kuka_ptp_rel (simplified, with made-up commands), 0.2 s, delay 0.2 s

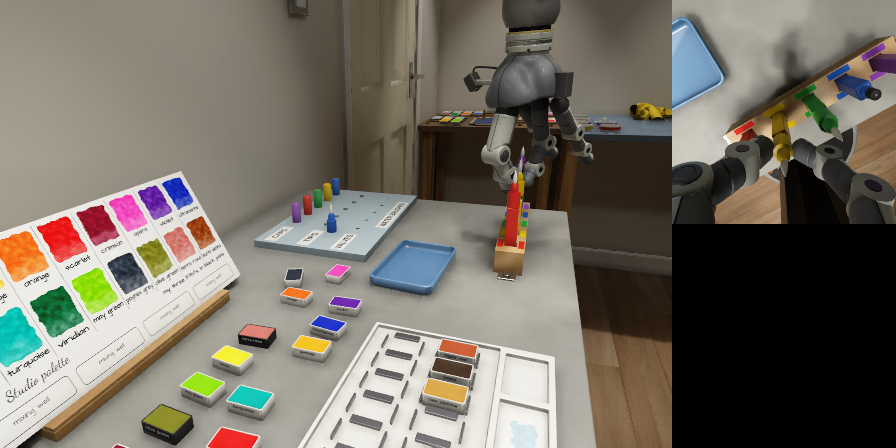R joints -80 30 -46 140 36 32 73, 336 193 126, 1 -5 -100, 10 -99 5, 14, tips 0 -21 176, 30 124 157, 0 17 178, -30 124 158. Torso joints 830. Base. Camera -135 738 302, 84 -42 -34, -46 -89 -4

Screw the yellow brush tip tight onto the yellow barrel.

PTP_REL {A1 -3.15, A2 3.49, A3 -4.84, A4 -0.43, A5 4.41, A6 5.33, A7 16.12}
GRIP(0.0)
SET_thumb({thumb_x 0.0, thumb_y 1.1, thumb_z -0.1})
SET_index({index_x 0.0, index_y -4.5, index_z 3.3})
SET_middle({middle_x 0.0, middle_y -2.0, middle_z 0.1})
SET_ring({ring_x 0.0, ring_y -3.5, ring_z 2.6})
